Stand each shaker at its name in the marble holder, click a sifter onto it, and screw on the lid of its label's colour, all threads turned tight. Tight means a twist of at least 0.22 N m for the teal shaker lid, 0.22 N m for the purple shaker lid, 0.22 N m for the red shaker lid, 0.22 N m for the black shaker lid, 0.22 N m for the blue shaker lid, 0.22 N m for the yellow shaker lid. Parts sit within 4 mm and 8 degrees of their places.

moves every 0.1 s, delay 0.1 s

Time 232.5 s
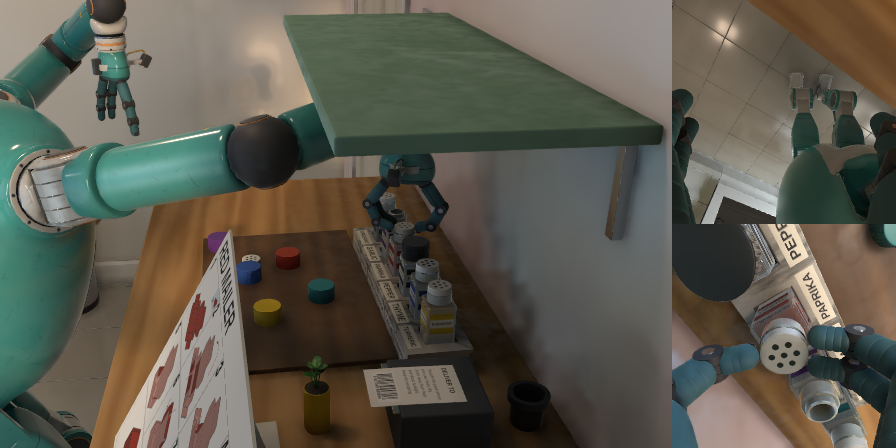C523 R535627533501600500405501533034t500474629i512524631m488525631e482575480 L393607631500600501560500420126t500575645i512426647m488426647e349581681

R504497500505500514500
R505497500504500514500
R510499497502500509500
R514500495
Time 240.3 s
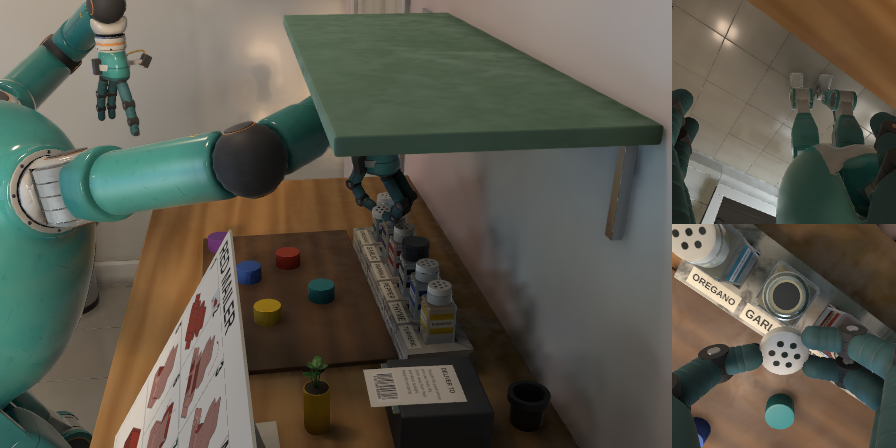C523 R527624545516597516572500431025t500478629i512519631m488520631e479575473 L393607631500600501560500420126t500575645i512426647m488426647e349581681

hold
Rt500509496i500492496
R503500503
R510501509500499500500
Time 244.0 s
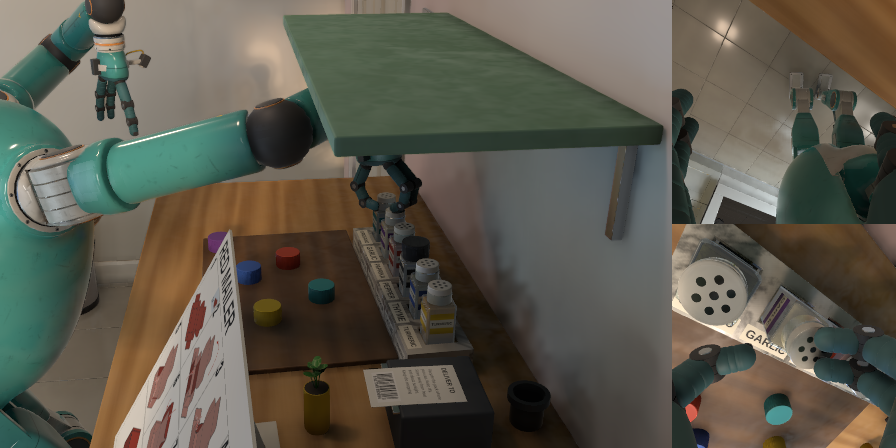C523 R530627555518597485571477433038t500472629i512527628m488528628e487574497 L393607631500600501560500420126t500575645i512426647m488426647e348581681

Ri500499505m500498505
hold
R500514499i500499506m500498506
R501505499
R500496499
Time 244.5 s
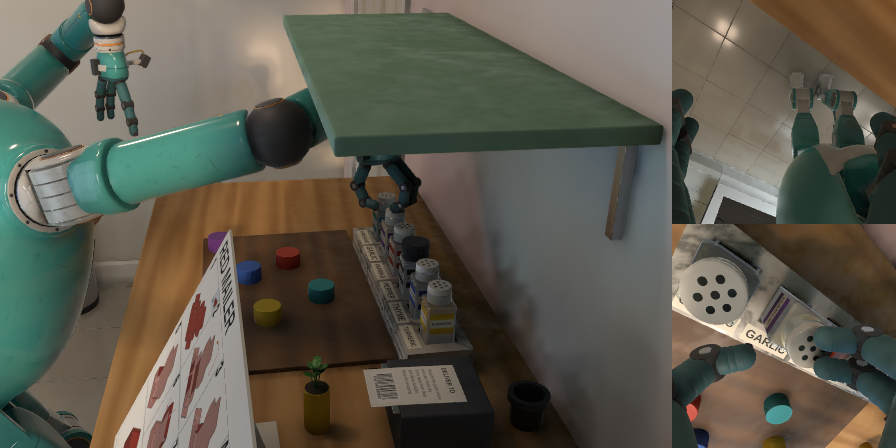C523 R529627555518597485571476433038t500472629i512527630m488527630e486574497 L393607631500600501560500420126t500575645i512426647m488426647e348581681

R494496498501500502500i500500504
R485498497502501501500i500500502e496494489
R473501497503501501500i500500499m500500498
R465504497505501502500m500500497
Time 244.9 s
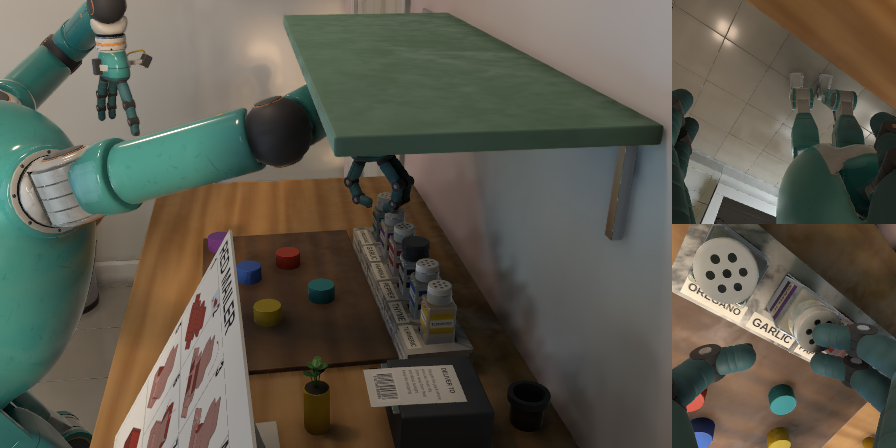C523 R525625554516598486571479432037t500472629i512527634m488526634e486573495 L393607631500600501560500420126t500575645i512426647m488426647e349581681

R465505498506500506500i500499498
R471504499507499510500i500500498m500501499
R478501501507499511500
R485500502506499510500
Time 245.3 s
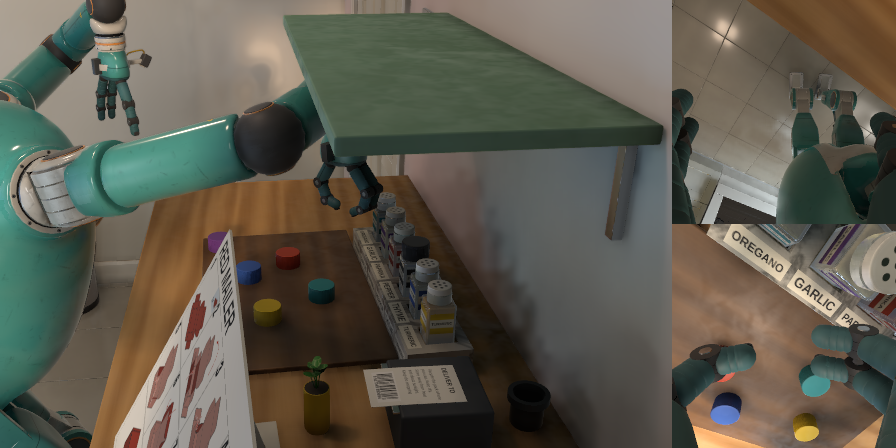C523 R511627554507600495572492431037t500472629i512526631m488526631e484573487 L393606631500600501560500420126t500575645i512426647m488426647e349581681

R493499501504499506500
R498500500
hold
hold
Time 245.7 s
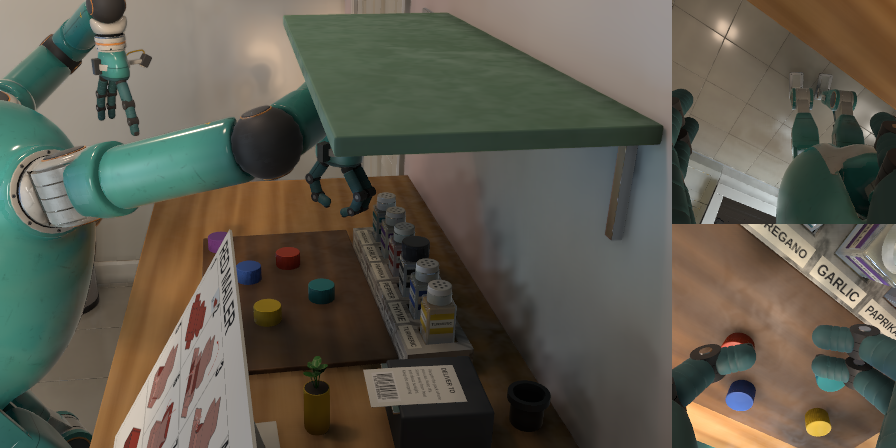C523 R508626554500600500573500432037t500472629i512526631m488527631e483573484 L393606631500600501560500420126t500575645i512426647m488426647e349581681

hold
Rt500495506i500506505m500505505
Rt500482514i500520514m500520514
Rt500465517i500536516m500536516
Rt500464510i500539509m500539509
Rt500475503
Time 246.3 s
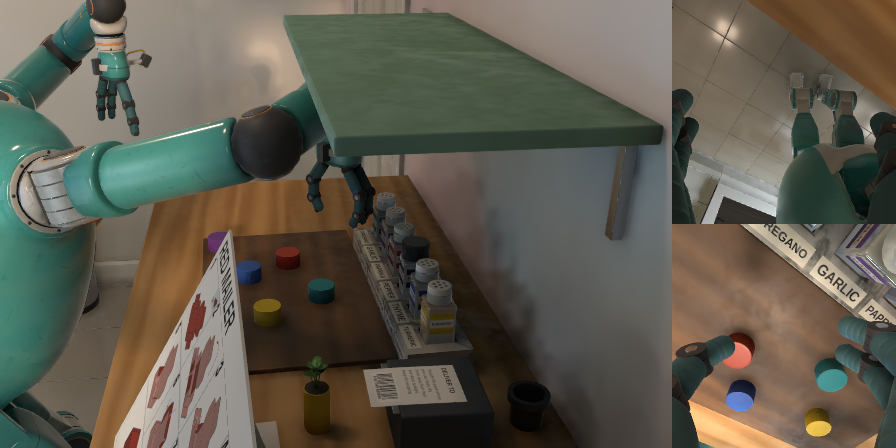C523 R508626554500600500573500432091t500447646i512554647m488554647e483573484 L393606631500600501560500420126t500575645i512426647m488426647e349581681

Rt500485498i500513499m500513499
hold
hold
R498504500502506497500t500504500i500495500m500495500
R495509499504513494500t500512500i500488500m500488500
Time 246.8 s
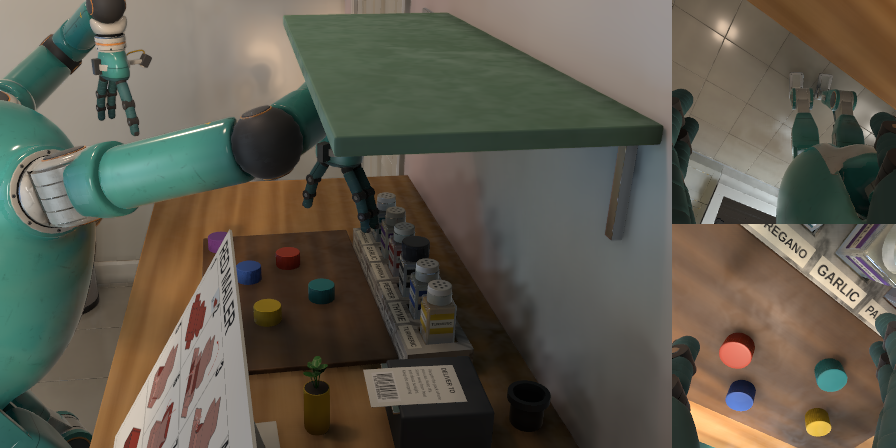C523 R508626554500600500573500432126t500426646i512574647m488574647e483573484 L393606631500600501560500420126t500575645i512426647m488426647e349581681

R492513497505519490500t500512500i500489500m500488500
R491515497505523488500t500510499i500489499m500489499
R490516498505525487500t500506500i500489500m500489500
R490517499504526486500t500505500i500489500m500489500
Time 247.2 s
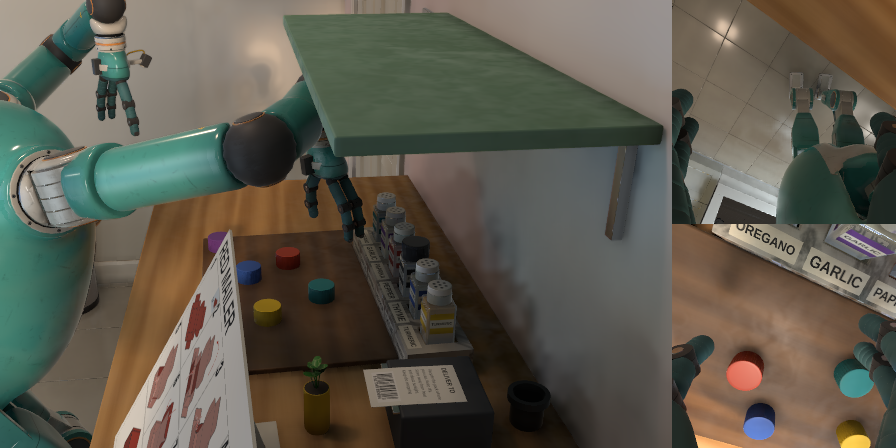C523 R505631554514599505553497415105t500439646i512561647m488560647e481574478 L393606631500600501560500420126t500575645i512426647m488426647e349581681

R489516499503526485500t500505500i500488500m500488500e502499505
R489515500502527485500t500506500i500489500m500488500e506499514
R488513501501527486500t500507500i500489500m500488500e509499524
R487513501500527487500t500508500i500489500m500489500e512504532
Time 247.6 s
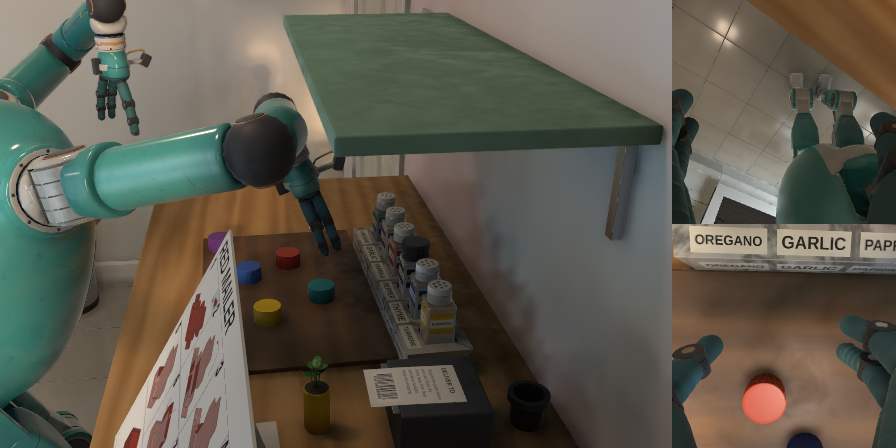C523 R501638554537593500515494401084t500445646i512547647m488546647e482574480 L393606631500600501560500420126t500575645i512426647m488426647e348581681

R485506502499527488500t500509500i500495500m500495500e512502536
R483500503499525490500t500509500i500495500m500496500
R481492505500522493500t500509500
R479485506502520496500t500499500i500498500
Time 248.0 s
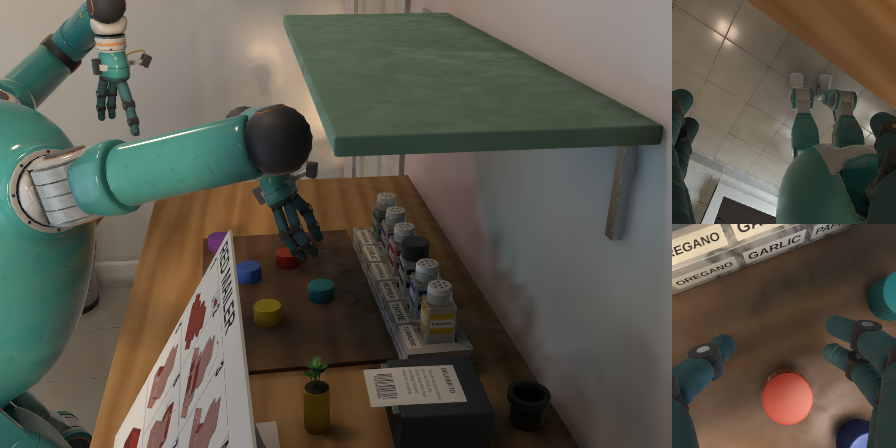C523 R494641554549585483476494403065t500455646i512538647m488537647e486575495 L393607631500600501560501420126t500575645i512426647m488426647e349581681

R481485505503516498500t500507499i500492499m500492499e498487520
R484489503503511500500t500504500i500499500m500499500e495484514
R489497502502507500500t500509499i500495499m500495499e497490509
R494504501501504500500t500501500i500503500m500503500
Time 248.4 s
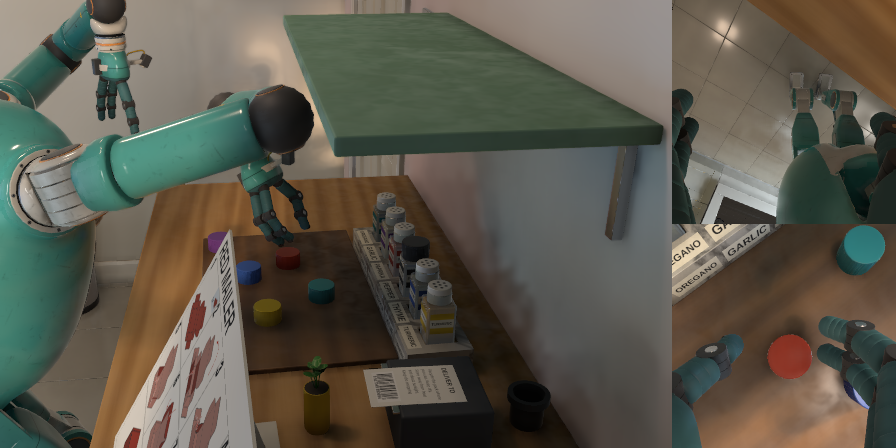C523 R487636556548584475455499411056t500461646i512533646m488533646e486570504 L393607631500600501560500420126t500575645i512426647m488426647e349581681

R498505501
hold
hold
hold
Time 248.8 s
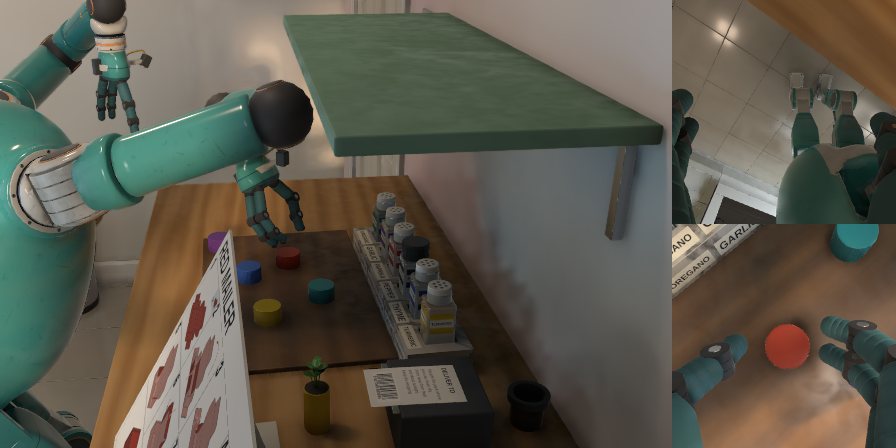C523 R485636557546585473450500413055t500463645i512535646m488535646e486570506 L393607631500600501560500420126t500575645i512426647m488426647e349581681

R500511500500500501500
R500522499
R500525499
R500521500
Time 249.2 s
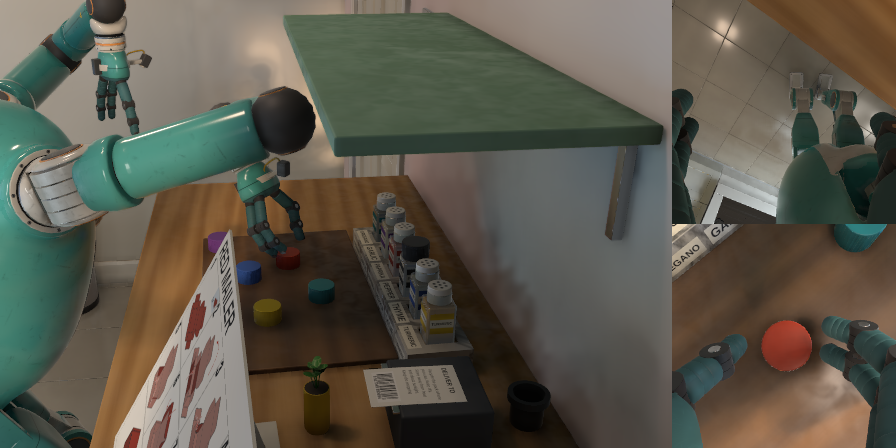C523 R484642556546585473450499413055t500463645i512535646m488535646e487572506 L393607631500600501560500420126t500575645i512426647m488426647e349581681

R499512501
hold
hold
R500500499
Rt500504500i500496500m500496500
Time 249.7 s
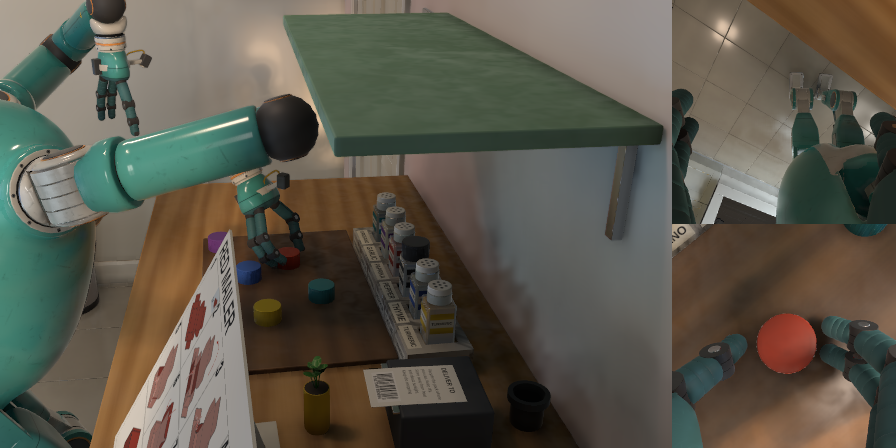C523 R484647557546585473450500413055t500463645i512535646m488535646e488575508 L393607631500600501560500420126t500575645i512426647m488426647e349581681

Rt500505500i500495500m500495500
Rt500505500
Rt500505500i500495500m500495500
Rt500505500i500495500m500495500
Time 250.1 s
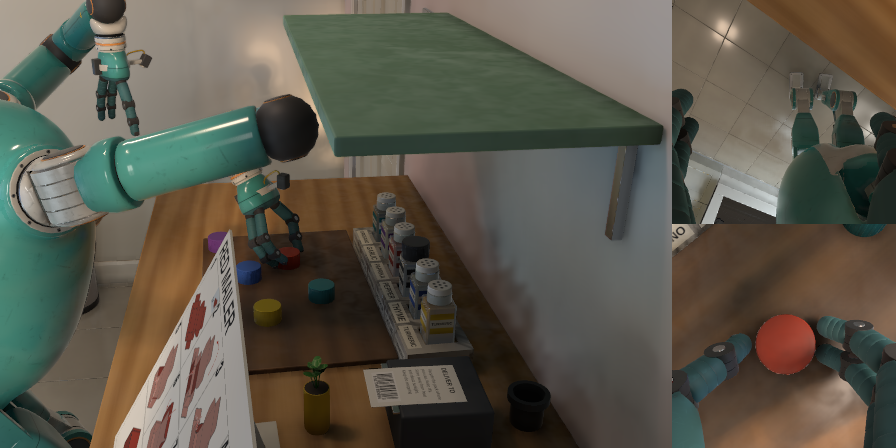C523 R484647556546585473450500413047t500467646i512532646m488531646e488575508 L393607631500600501560500420126t500575645i512426647m488426647e349581681

Rt500505500i500495500
Rt500505500i500495500m500496500
Rt500500499i500499500m500501500
Rt500513496i500491498m500491498
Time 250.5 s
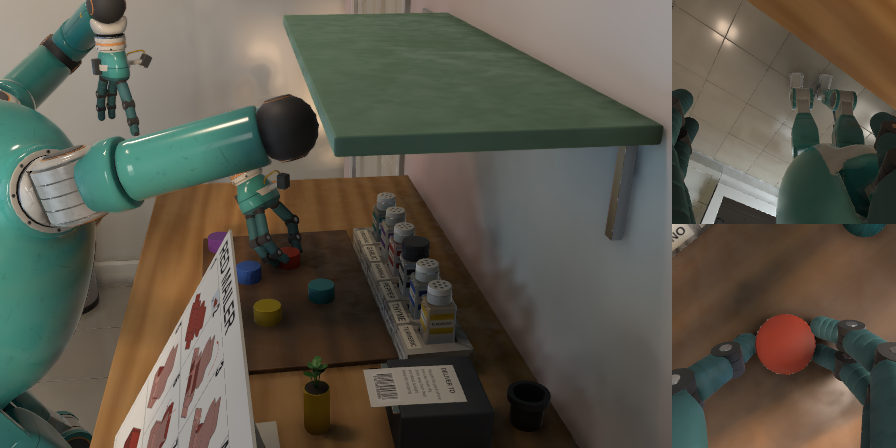C523 R484647556546585473450500413038t500472646i512527647m488527647e488575508 L393607631500600501560500420126t500575645i512426647m488426647e349581681

Rt500525490i500482494m500481494
R500499500t500534485i500474491m500473491
R501491500t500532486i500475491
R502484500t500526489i500479493m500477492
